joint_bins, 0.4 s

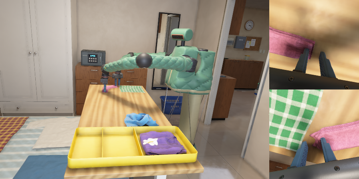R joints 85 43 -94 113 -97 84 -52, 704 -124 27, 0 0 -100, 84 54 1, 33. L joints 98 31 -110 92 95 -73 59, 839 99 28, 0 1 -100, 1 100 1, 26. Torso joints 623. Base. Camera 855 1827 546, -17 -95 -28, -99 16 7

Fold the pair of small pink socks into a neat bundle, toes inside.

133 130 132 131 134 133 128 76 137 136 127 135 133 124 126 61 128 128 128 128
